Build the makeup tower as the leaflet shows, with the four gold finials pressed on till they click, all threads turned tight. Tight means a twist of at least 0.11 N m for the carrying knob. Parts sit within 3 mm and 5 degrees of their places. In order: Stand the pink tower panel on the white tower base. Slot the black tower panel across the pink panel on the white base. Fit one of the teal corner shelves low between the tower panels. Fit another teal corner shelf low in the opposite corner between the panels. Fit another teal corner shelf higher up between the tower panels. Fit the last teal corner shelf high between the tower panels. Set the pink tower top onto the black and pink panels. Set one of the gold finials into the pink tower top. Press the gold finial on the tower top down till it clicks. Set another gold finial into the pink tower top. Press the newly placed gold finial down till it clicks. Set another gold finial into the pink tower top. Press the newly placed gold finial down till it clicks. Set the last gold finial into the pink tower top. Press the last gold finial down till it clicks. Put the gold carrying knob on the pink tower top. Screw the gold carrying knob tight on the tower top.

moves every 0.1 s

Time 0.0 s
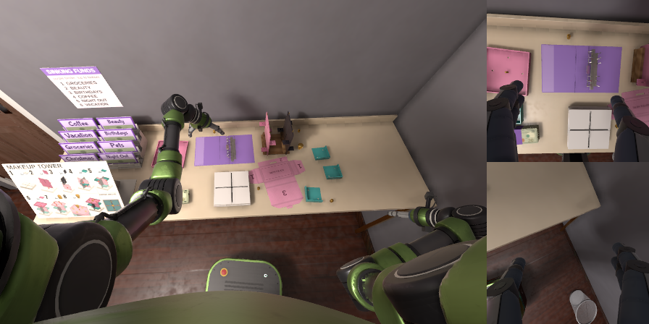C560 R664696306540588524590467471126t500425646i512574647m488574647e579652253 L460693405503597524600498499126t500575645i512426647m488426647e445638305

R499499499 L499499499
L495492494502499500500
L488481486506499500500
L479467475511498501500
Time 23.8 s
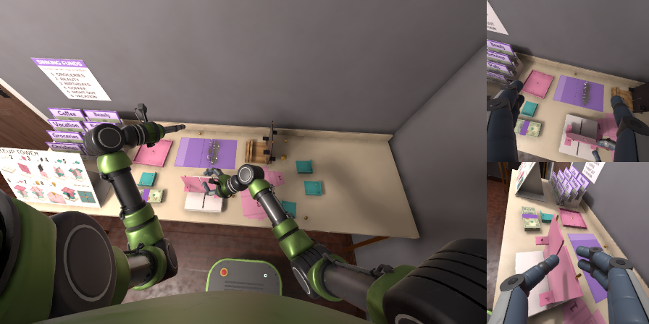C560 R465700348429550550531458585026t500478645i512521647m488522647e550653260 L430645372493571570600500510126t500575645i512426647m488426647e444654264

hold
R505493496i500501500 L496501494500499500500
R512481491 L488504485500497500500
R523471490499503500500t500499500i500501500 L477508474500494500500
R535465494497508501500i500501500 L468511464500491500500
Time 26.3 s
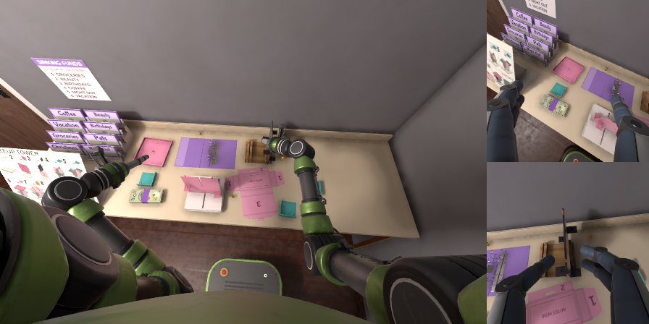C560 R539696396503571571600503492039t500471646i512527647m488528647e558651269 L400655341475570566594500535126t500575645i512426647m488426647e455654246

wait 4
L501499499
hold
hold
R499508504500500499500
R497517510t500504500i500496500m500496500
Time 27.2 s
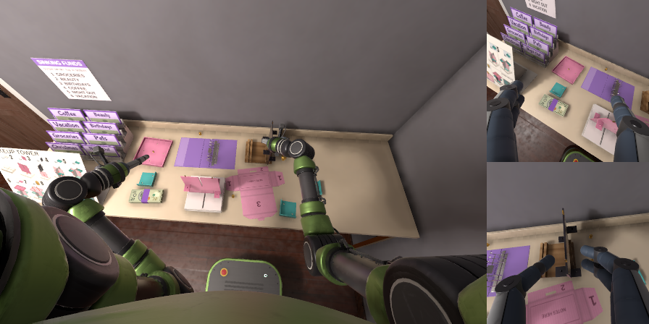C560 R539697396503571571600503492039t500471646i512527647m488528647e558651269 L400655342475570566594500535126t500575645i512426647m488426647e455654246

R497525514t500507499i500495499m500495499 L501500499
R498528515t500503500i500496500m500497500 L501500499
R499526513t500502500m500498500
R500522511t500508498i500493499m500493499
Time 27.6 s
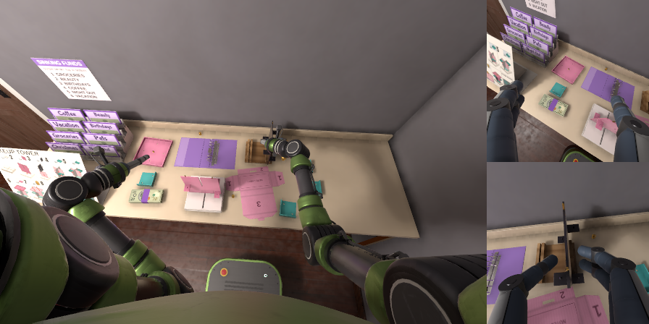C560 R538706401504571571600502492031t500476645i512523647m488524647e557649276 L401656341475571566594500535126t500575645i512426647m488426647e455654246

R501513507t500503500i500497500m500497500
Rt500507498i500494498m500494498
R501501500t500515494i500487496m500488496
Rt500502501i500497501m500497501
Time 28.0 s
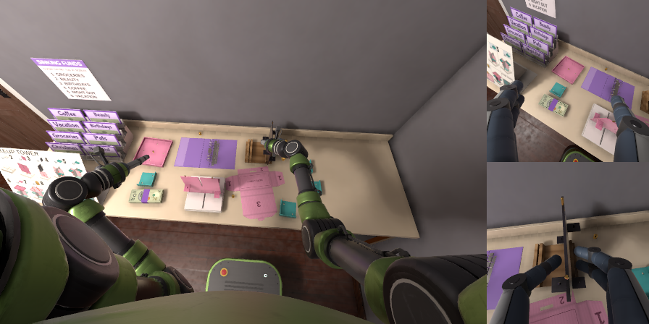C560 R538709403504571571600502492014t500485643i512516645m488517645e557648279 L401655341475570566594500535126t500575645i512426647m488426647e455654246

Rt500499503i500499502m500499502
Rt500497504i500500503m500500503
Rt500502501i500496500m500497500
Rt500505500i500494500m500495500
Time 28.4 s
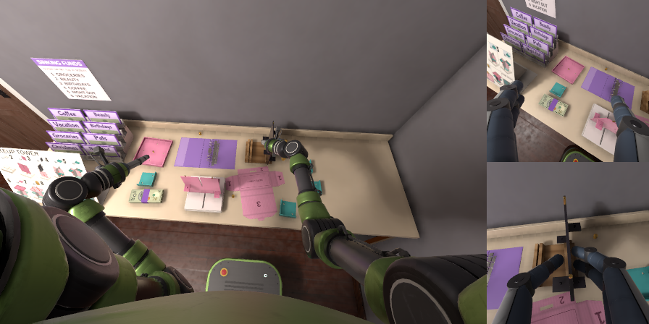C560 R538709403504571571600502492011t500486646i512513647m488514647e557648279 L401655341475571566594500535126t500575645i512426647m488426647e455654246

Rt500505500i500494500m500494500
Rt500505500i500495500
Rt500505500i500494500m500495500
Rt500500499i500499500m500494500
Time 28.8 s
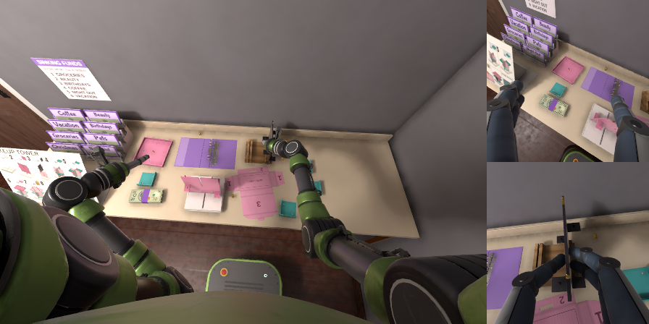C560 R538709403504571571600502492001t500490646i512509648m488509647e557648279 L401655341475570566594500535126t500575645i512426647m488426647e455654246

Rt500509495i500491496m500493497
Rt500519490i500484492m500486493
Rt500526485i500480489m500482490
Rm500482490
Ri500480489
hold
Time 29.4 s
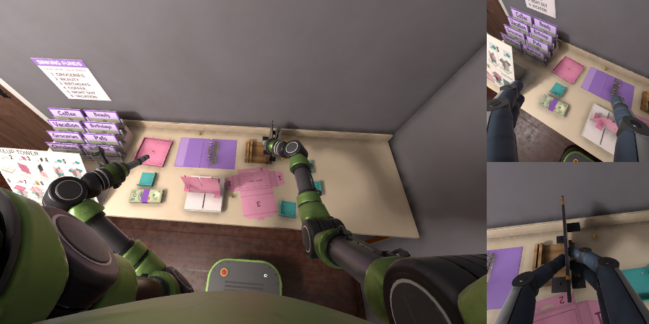C560 R538709403504571571600502492000t500492645i512507646m488507646e557648279 L400655341475570566594500535126t500575645i512426647m488426647e455654246

hold
R500485499 L509503508498499495500
R499470498 L518507518497497489500
R494455494 L530512531495495482500
R487448489 L537516538495493477500
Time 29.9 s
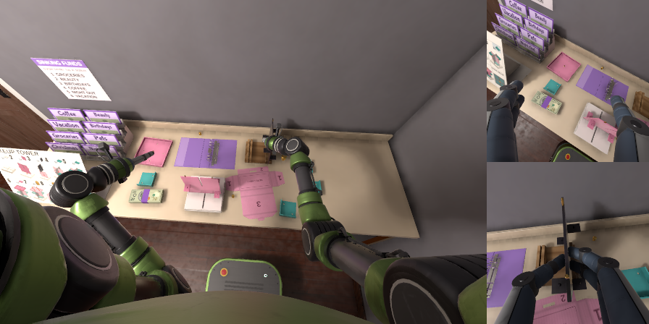C560 R538702403504571571600502492000t500492644i512507647m488507646e557649277 L405658346481575564592492538126t500575645i512426647m488426647e453655247

R475446480501500499500 L540517541494493476500
R465447472 L539517540494493476500
R458449466501500498500 L533514534495495479500
R455450464 L526511526497496483500
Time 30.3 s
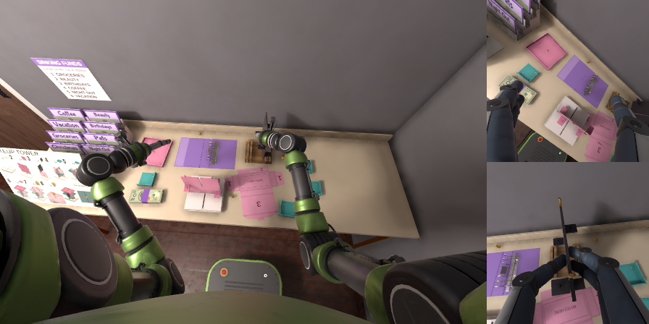C560 R528685395505570571600501492000t500492644i512507647m488507646e555651269 L418664360497582557584471547126t500575645i512426647m488426647e448655252

R455450464501501499500 L516506515
R454451464501501499500 L509503506499499495500
R454451463
R453454462
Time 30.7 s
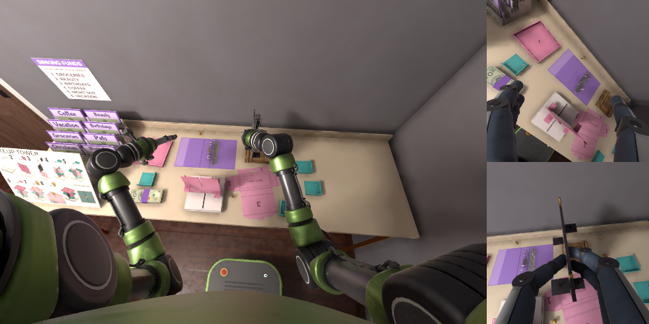C560 R512669384507570571600499491000t500492644i512507647m488507646e552653263 L422666364503583555580465549126t500575645i512426647m488426647e447655254

R451458461500501499500
R449463460
R446470458501501499500
R444477456501500499500
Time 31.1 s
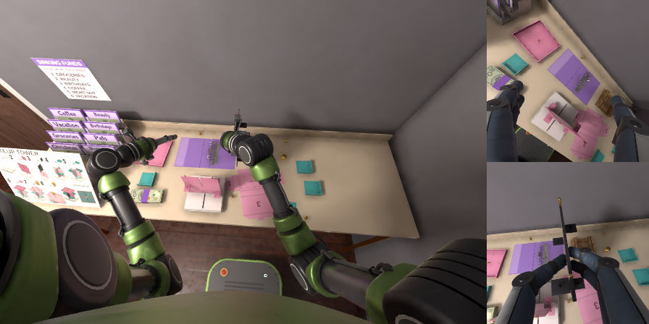C560 R496656371508570571600498490000t500492644i512507647m488507646e548653261 L423666364503583555580465549126t500575645i512426647m488426647e447655254

R442485454501500499500
R441491453500500499500
R441495453500501499500
R441498454500501499500t500523487m500481490
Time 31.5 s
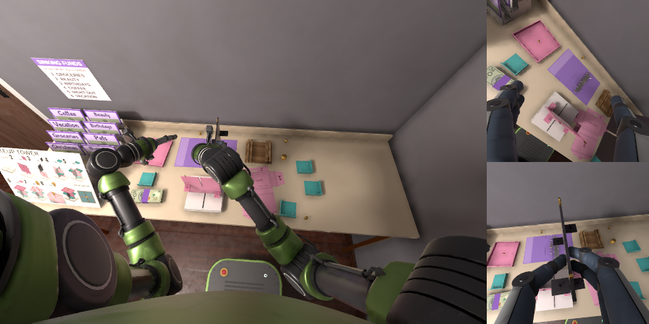C560 R476652356510569572599497490000t500492644i512507647m488507646e543652260 L423666364503583555580465549126t500575645i512426647m488426647e447655254

R443499455501501499500
R448502458
R462509468 L501499499
R477516480
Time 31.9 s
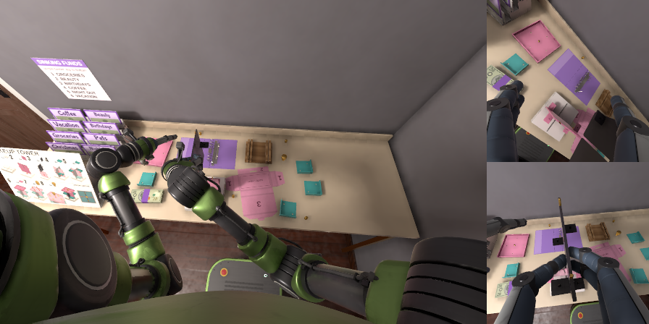C560 R458653343512568572599495488000t500492644i512507647m488507646e536651259 L423666364503583555580465549126t500575645i512426647m488426647e448655254

R490515490
R497509496
hold
hold
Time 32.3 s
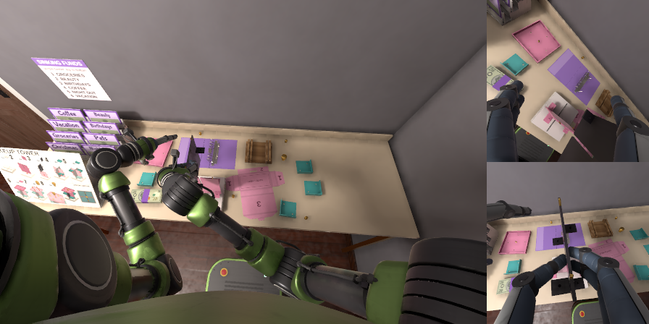C560 R455657341511569572599496489000t500492644i512507647m488507646e535651258 L423666364503583555580465549126t500575645i512426647m488426647e448655254

hold
hold
hold
hold
hold
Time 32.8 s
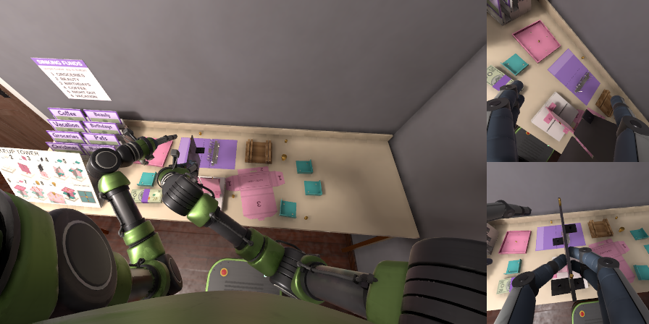C560 R455657341511569572599496489000t500492644i512507647m488507646e536651258 L423666364503583555580465549126t500575645i512426647m488426647e448655254

hold
R502499498 L502499499
hold
R502499498
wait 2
R501503500500502499500
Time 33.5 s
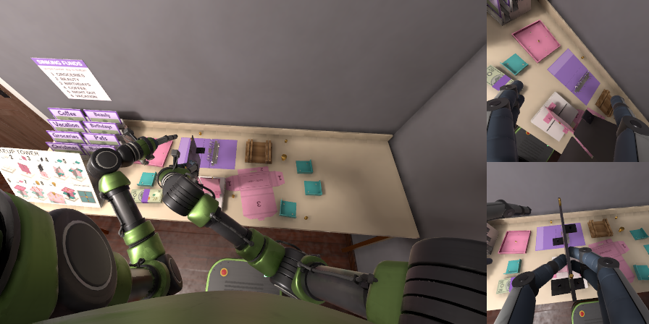C560 R456657341511569572599496489000t500492644i512507647m488507646e536651258 L423666364503583555580465549126t500575645i512426647m488426647e448655254

R500507501501504498500t500522488i500479489
R500510501
R500510500
R501509499
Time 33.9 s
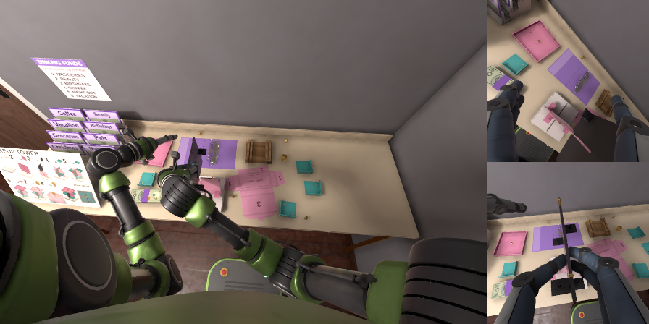C560 R456661342515568572599494485000t500492644i512507647m488507646e535651258 L423666364503583555580465549126t500575645i512426647m488426647e448655254

R501509499500500500500
R501506498
hold
hold
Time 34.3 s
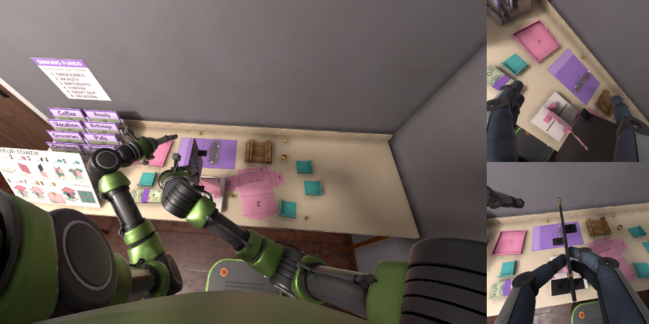C560 R455663341515568572599494485000t500492644i512507647m488507646e535651257 L423666364503583555580465549126t500575645i512426647m488426647e448655254

hold
R501499499
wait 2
R501511499
R501524499
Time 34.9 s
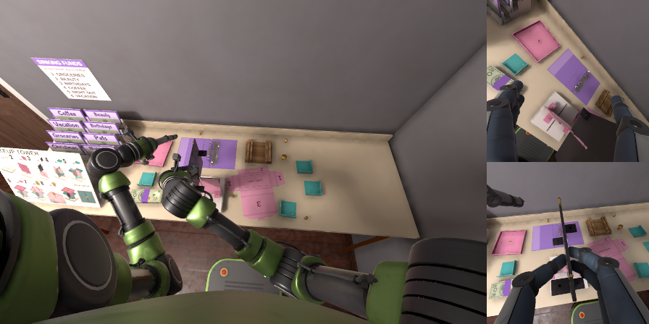C560 R455665342515568572599494485000t500492644i512507647m488507646e536651257 L423666364503583555580465549126t500575645i512426647m488426647e448655254

R501536498i500479488m500480489
R501539498
R501538498
R501534499500500501500
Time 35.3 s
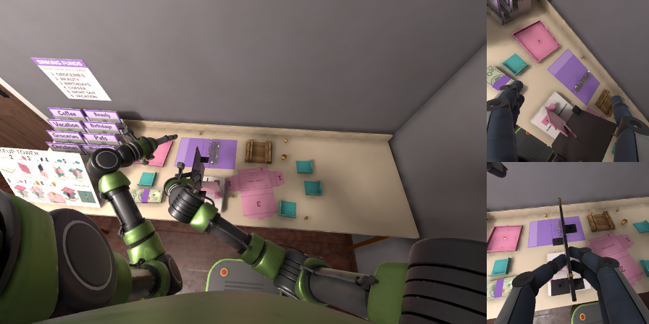C560 R455678342515568572599494485000t500492644i512507647m488507646e538652256 L423666364503583555580465549126t500575645i512426647m488426647e448655254

R501526499
R501518499
R501512498
R501509498
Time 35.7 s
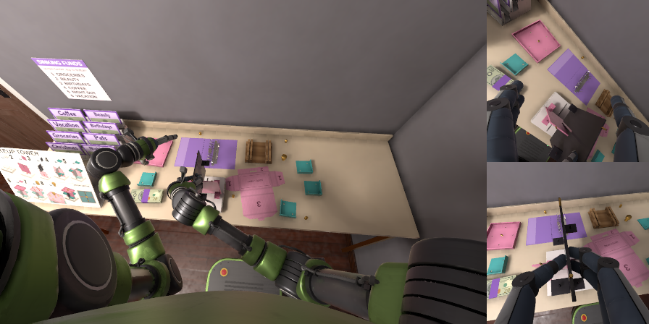C560 R455684342515568572599495485000t500492644i512507646m488507646e539652256 L423666364503583555580465549126t500575645i512426647m488426647e448655254

R501507498
hold
hold
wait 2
R501498498
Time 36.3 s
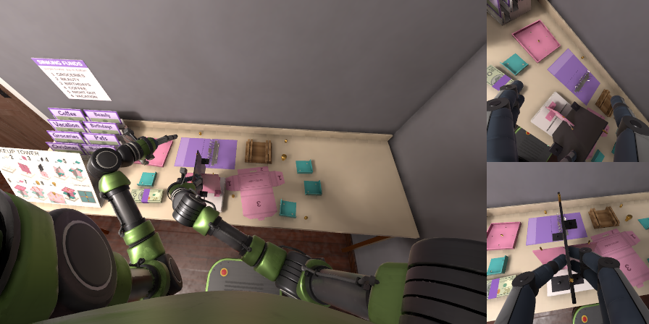C560 R455684342514568572599495485000t500492644i512507646m488507646e539652256 L423666364503583555580465549126t500575645i512426647m488426647e447655255

R501493497
R501489497
R501487498
R501489498
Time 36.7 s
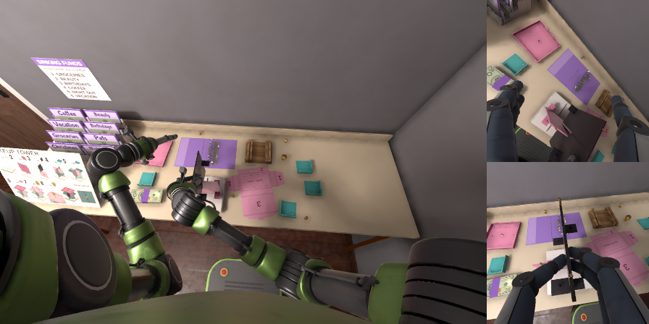C560 R455682341515568571599494485000t500492644i512507646m488507646e539652255 L423666364503583555580465549126t500575645i512426647m488426647e448655254

hold
hold
hold
hold
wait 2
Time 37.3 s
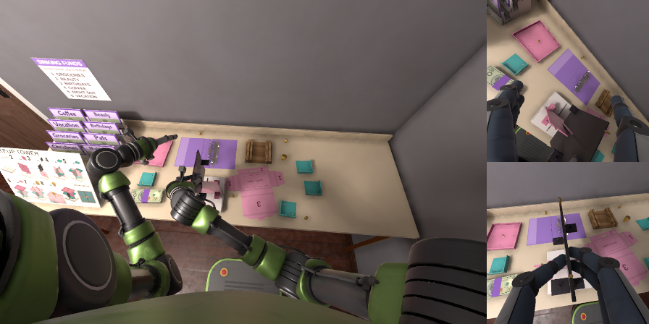C560 R455681341515569571599494485000t500492644i512507646m488507646e539652255 L423666364503583555580465549126t500575645i512426647m488426647e448655254

R501502496
R501505494500500500500
R501508494
R500508496
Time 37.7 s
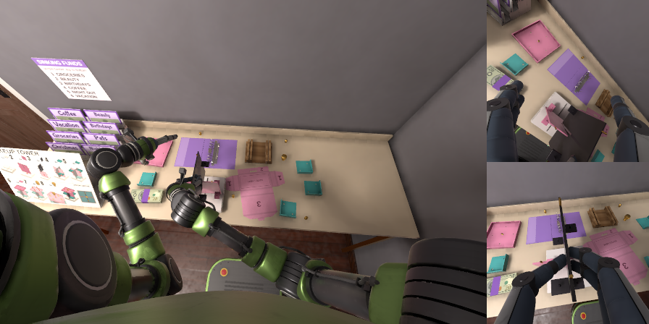C560 R455683340515569571599494485000t500492644i512507646m488507646e539652255 L423666364503583555580465549126t500575645i512426647m488426647e448655254

R500508498
R501507498
R501505499
hold
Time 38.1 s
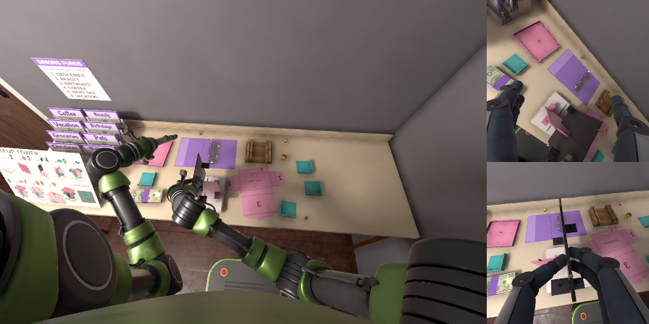C560 R455685340515569571599494485000t500492644i512507646m488507646e540652255 L423666364503583555580465549126t500575645i512426647m488426647e448655254

Rt500521489
R501499499500500500500
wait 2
R501504501
R501509503
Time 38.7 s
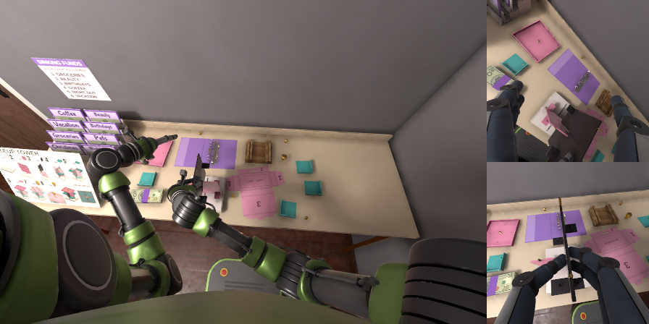C560 R455686340515569571599494485000t500492644i512507646m488507646e539652255 L423666364503583555580465549126t500575645i512426647m488426647e448655254

R501516504
R501520503
R501526501
R501528500
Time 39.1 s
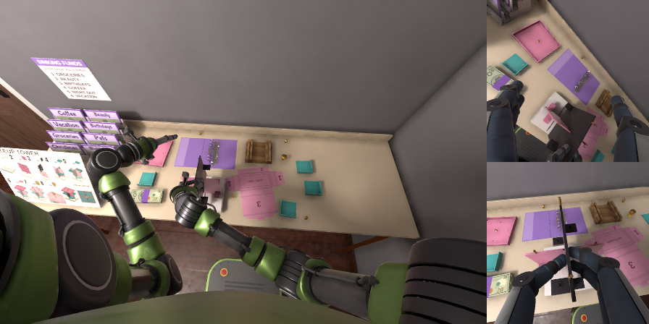C560 R455694341515569571599494485000t500492644i512507646m488507646e539652255 L423666364503583555580465549126t500575645i512426647m488426647e448655254

R501528499
R501524499500499501500
R501516499
hold
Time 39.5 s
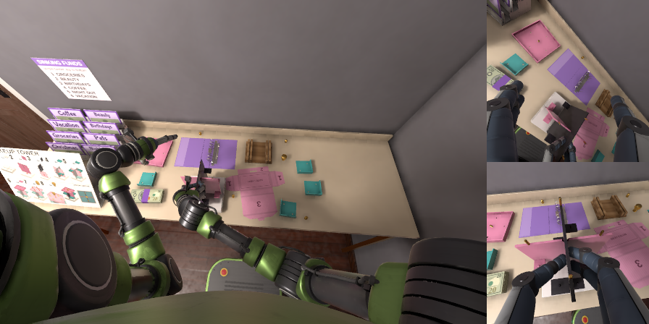C560 R455701341514569571599494486000t500492644i512507646m488507646e539652256 L423666364503583555580465549126t500575645i512426647m488426647e448655254

hold
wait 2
R501500499
R501502499
R501504499
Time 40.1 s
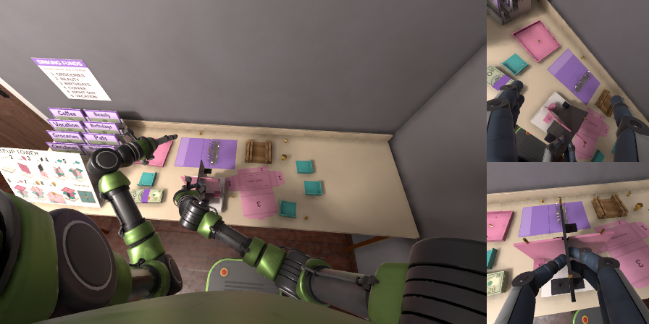C560 R455702341514569571599495486000t500492644i512507646m488507646e539652256 L423666364503583555580465549126t500575645i512426647m488426647e448655254

R501505499
R501506499500500499500
R501506498
R501506498m500479488
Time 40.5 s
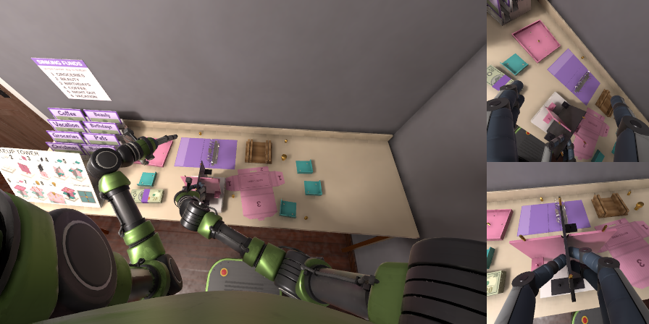C560 R455704341515569571599494486000t500492644i512507646m488507646e538652256 L423666364503583555580465549126t500575645i512426647m488426647e448655254

R501506498
R501506499
R501506499
R501505499
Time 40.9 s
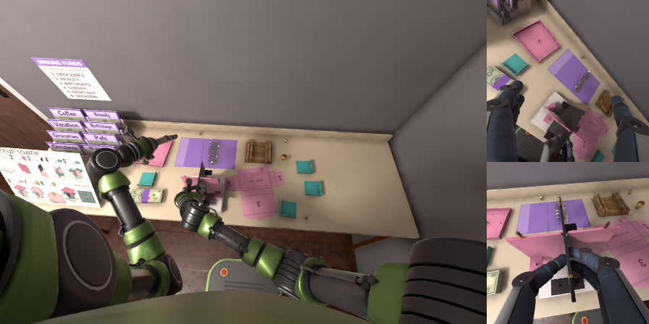C560 R455706342515569571599494486000t500492644i512507646m488507646e538652256 L423666364503583555580465549126t500575645i512426647m488426647e448655254

hold
R501499499
hold
hold
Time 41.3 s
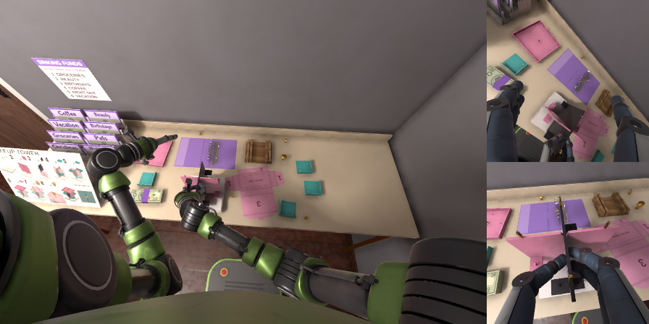C560 R455706342515569571599494486000t500492644i512507646m488507646e538652256 L423666364503583555580465549126t500575645i512426647m488426647e447655255

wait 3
Rt500511495i500489495m500489495
Rt500501500i500499500m500499500
R501500499t500498500i500501500m500501500
Rt500497500i500502500m500502500
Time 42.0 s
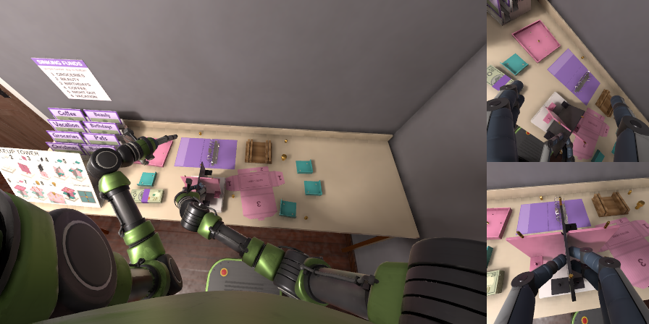C560 R455706341515569571599494486002t500490645i512509647m488509647e538652256 L423666364503583555580465549126t500575645i512426647m488426647e448655254

Rt500496499i500503499m500503499
Rt500492500i500509499m500508499
R501499499t500489501i500512500m500511500
Rt500492501
